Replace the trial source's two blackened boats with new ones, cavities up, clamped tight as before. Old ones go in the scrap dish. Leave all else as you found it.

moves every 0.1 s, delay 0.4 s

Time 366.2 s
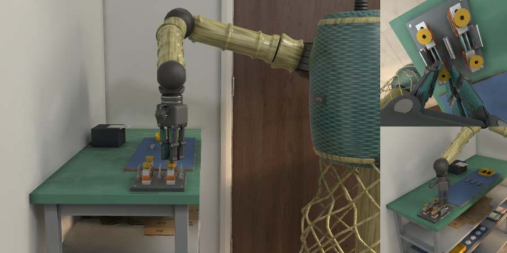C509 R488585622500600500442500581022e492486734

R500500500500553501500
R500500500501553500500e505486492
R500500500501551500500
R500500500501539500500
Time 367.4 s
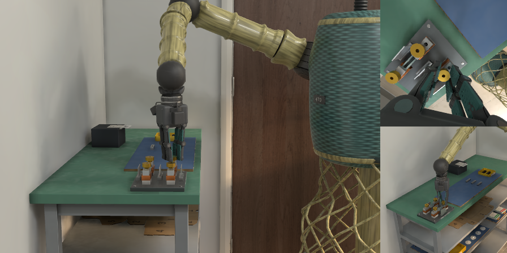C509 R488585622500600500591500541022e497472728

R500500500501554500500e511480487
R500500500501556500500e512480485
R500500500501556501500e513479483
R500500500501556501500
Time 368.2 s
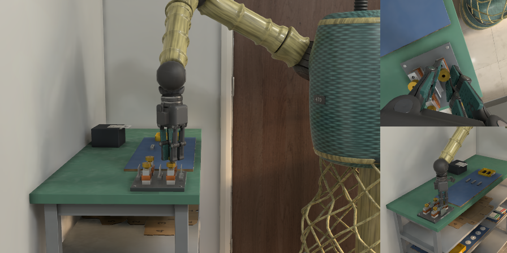C509 R488585622500600500559500419022e505458718

R500500500501543501500e518483479
R500500500501528501500
R500500500500520500500
R500500500500519500500
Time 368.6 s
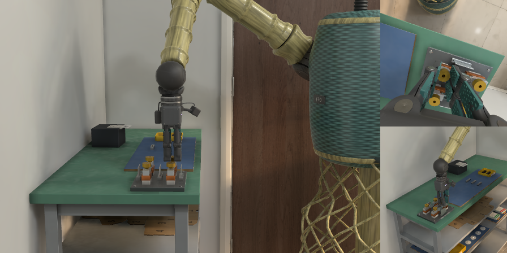C509 R488586622501600500478500402022e513448708

R500500500501519500500e508493490
R500500500501522500500
R500500500501535500500e516488480
R501500500501550501500e523485472
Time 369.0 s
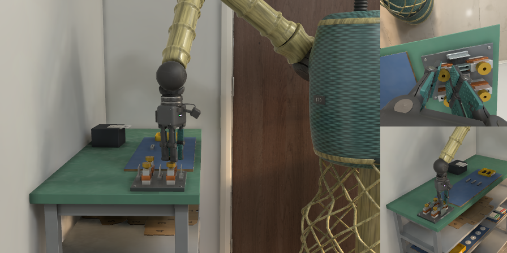C509 R488586622500600499444500417021e518444702

R501500500501557501500
R500500500501556500500
R500500500501542500500e522492475
R500500500501528501500
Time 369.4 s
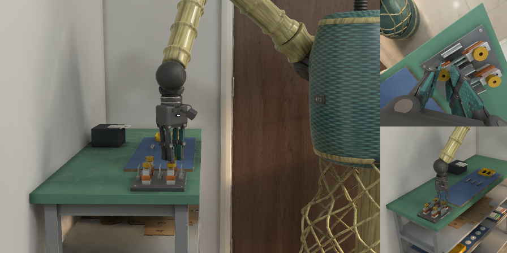C509 R488586622500600500410500456021e524440695

R500500500501521501500
R500500500500519500500
R500500500500519500500e508497491
R500500500500518500500
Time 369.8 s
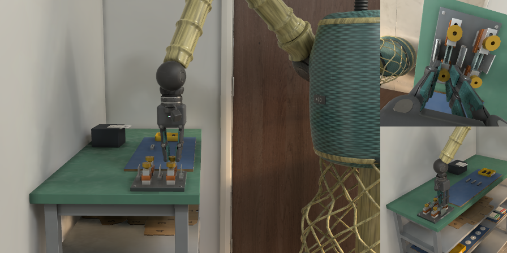C509 R487586622500600500402500518021e533436684

R500500500501511500500
hold
hold
hold
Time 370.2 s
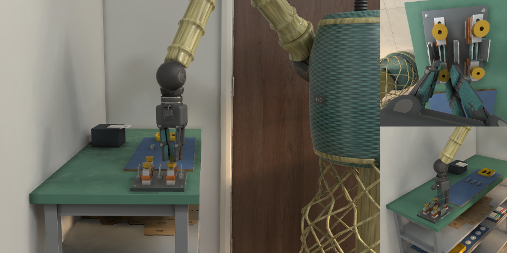C509 R487586622500600500411501545021e536435679

hold
hold
hold
hold
R500500500500500501512
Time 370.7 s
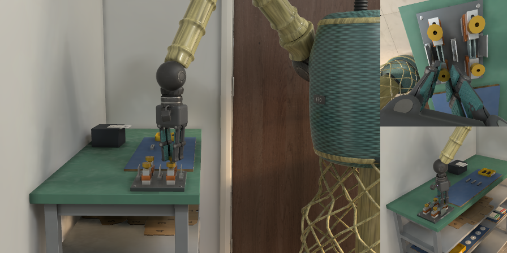C509 R487586622500600500412500548021e537435678

hold
R500500500500500500500
hold
R500500500500487500500
R500500500500464500500e481505523
R500500500499447500500
R499500501499442499500e470511535
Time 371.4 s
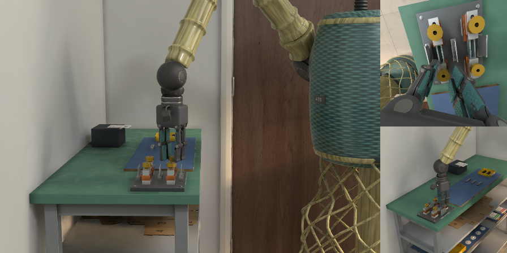C509 R487586622500600500412500548034e537435678

R500500500500442499500e470513534
R501500499500442500500
R501501500500441500500e473518532
R500500500500441500500
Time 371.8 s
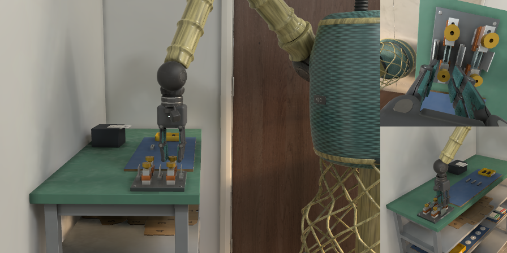C509 R487586622500600500400500493034e528438690

R500500500499442499500e474522531
R500500500499442499500e475524530
R500500500500442500500e477525528
R501500500500442500500
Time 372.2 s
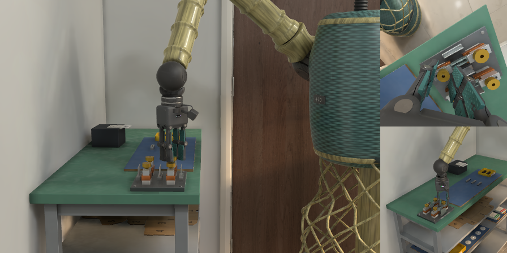C509 R488586622500600501441500419034e517445703

R501500500500442500500e482523522
R501500500500443500500
R500501500500444499500e485523518
R500500499500444499500e486524517
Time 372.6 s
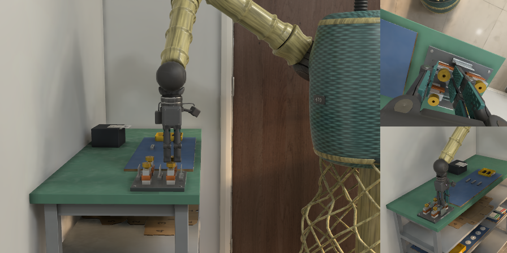C509 R487586622500600500523500403034e507455715

R500500499500445500500
R501500500499446500500e490519513
R501500500500446500500e490519513
R500500500500447500500
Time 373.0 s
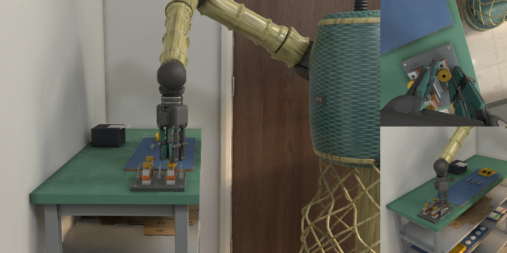C509 R487586622500600500588500453034e501465723

R500500499500447499500e492518510
R501500499500447499500
R501501500500446500500e493517509
R500500500499446500500
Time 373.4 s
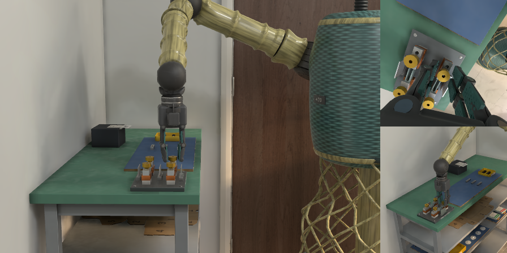C509 R487586622500600500595500532034e497472728

R500500500500447500500e495515508
R500500500500447500500
R501500500500447499500e496513506
R500499500500447499500e495515506
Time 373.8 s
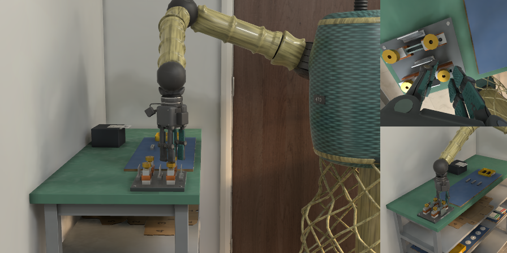C509 R488586621500600500544500590034e494479731

R500500500500447500500
R500501499499447500500e497511504
R501500499499446500500e497512505
R501500500500449500485
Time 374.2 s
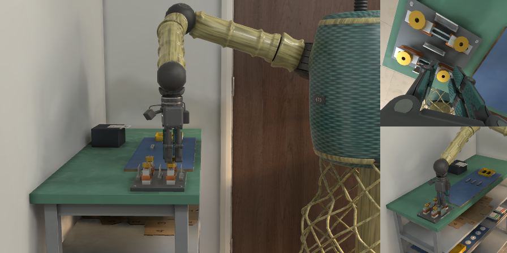C509 R488586622500600500467500594034e492485734

R500500500500467500500e498507502
R500499499500487500500
R500499500
hold
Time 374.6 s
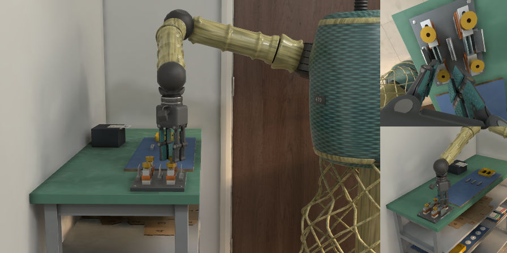C509 R488586621500600500410500543034e491490736

hold
R500499500500521500500
R500499500500543500500e502493497
R500499500500552500500
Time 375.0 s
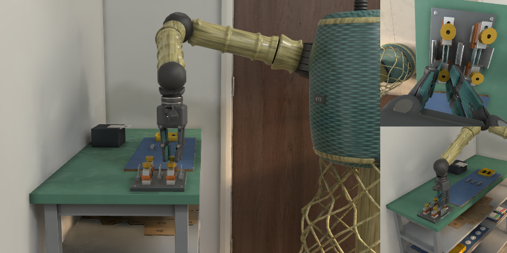C509 R488586622500600500403500524022e491491736

R500499500500552500500e503489496
R500499500501551501500e503489495
R500499500501551501500
R500499500501552500500e504487494
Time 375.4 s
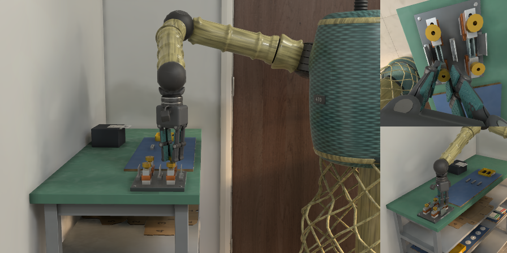C509 R488586622500600500426501567022e492488735

R500499500500552500500
R500499500500552501500e505486494
R500499500501552501500
R500499500501553500500e505486492
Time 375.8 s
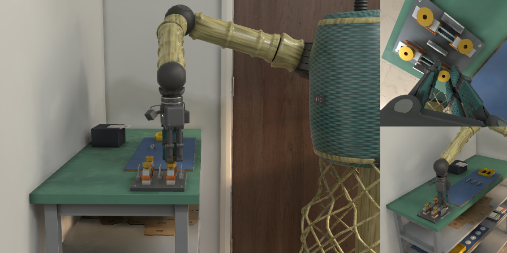C509 R488586622500600500493500600022e493483733

R500499500501554500500
R500499500501554500500e507483491
R500499500501554501500e507484491
R500499500501554501500
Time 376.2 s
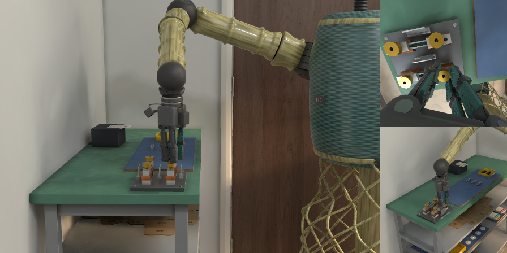C509 R488586622500600500565500576022e495477730

R500499500500554500500e509481488
R500499500500554500500
R500499500501554500500e511480486
R500499500501555500500e512480485
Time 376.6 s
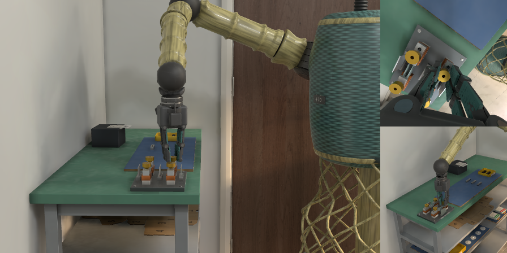C509 R488586622500600500600500505022e498470726

R500499500501556501500e514479483
R500500500501557501500
R500500500501556501492e517477479
R500499500501545501500
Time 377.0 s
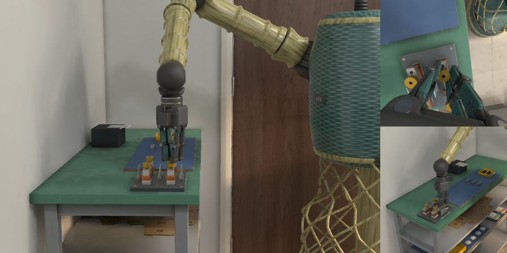C509 R488586622501600500573499432022e503461720

R500499500500532500500
R500499500500525500500
R500499500500524500500e509490489
R500499500501523501500
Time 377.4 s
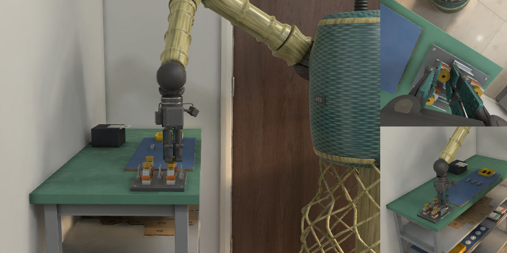C509 R488586622500600500504500400021e509453712

R500499500501523501500e509491489
R500499500501523500500
R500499500500523500500
R500499500500523500500
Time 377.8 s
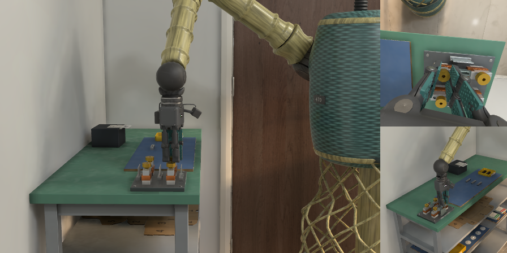C509 R488586622500600500468500405021e513448707

R500499500501523500500
R500499500501523501500e511492487
R500499500501523501500
R500499500500523500500
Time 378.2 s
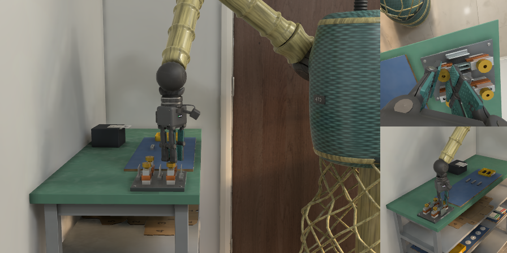C509 R488586622500600500437500422021e517445703

R500499500500523500500
R500499500501523500500
R500499500501524500500e511494486
R500499500501524500500
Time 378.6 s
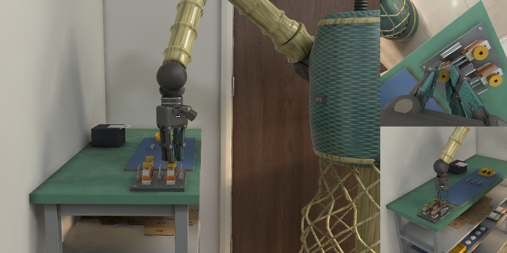C509 R488586622500600500415500448021e521441697

R500499500500523500500
R500499500501523500500
R500499500501523500500
R500499500501523500500e521493475
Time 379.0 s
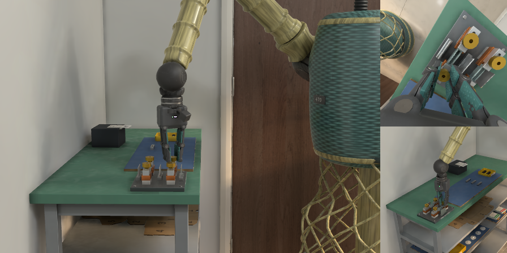C509 R487586622500600500402500481021e526439692

R500499500500523501500e527492469
R500499500500519501504
R500499500501512501500
R500499500500509500500
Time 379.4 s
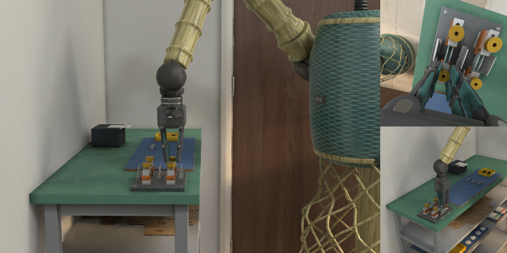C509 R487586622501600500401501515021e532436684

R500500501500499500500
hold
hold
R500500500500499500500
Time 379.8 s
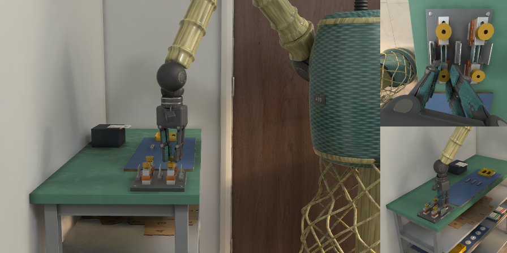C509 R487586622500600500406500535021e538435677

hold
R500500500500500500500
R500500500500503500500
R500500500500506500500
R500500500500506500500
hold
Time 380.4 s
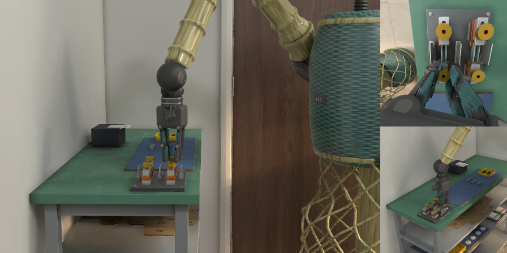C509 R487586622500600500405500532021e537435678

hold
R500500500500504500500
R500500500500507500500e507499492
R500500500500508500500
